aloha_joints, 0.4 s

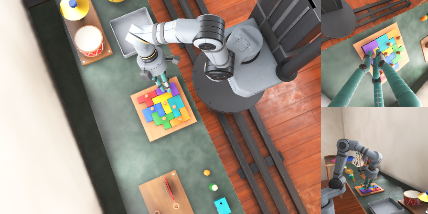R joints -20 51 9 113 -10 96 -84, 424 41 58, -13 46 -88, -26 84 48, 16. Torso joints 506. Camera 555 321 1338, -6 -17 -98, -92 40 -1
[-0.354, 0.884, 0.162, 1.968, -0.167, 1.678, -1.467, 0.12, 0.506]

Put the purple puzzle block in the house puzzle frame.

[-0.360, 0.895, 0.177, 1.989, -0.148, 1.635, -1.465, 0.00, 0.506]
